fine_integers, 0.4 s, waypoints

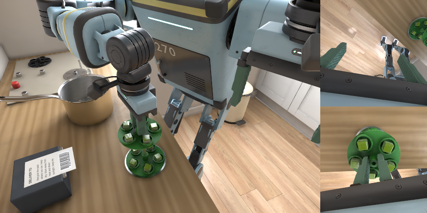R 396 107 139, 0 -1 -100, -27 -96 1, 18. L 343 369 303, 0 0 -100, 0 -100 0, 110. Base. Camera 626 392 506, -57 -52 -64, -67 74 -1
39613,10711,13865,31061,-4262,5,1806,34292,36892,30278,31413,20,24,11000,0,0,0

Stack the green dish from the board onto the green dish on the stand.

39421,11618,13102,31096,-4272,28,1407,34289,36864,30287,31408,19,27,11000,-14,5,-2
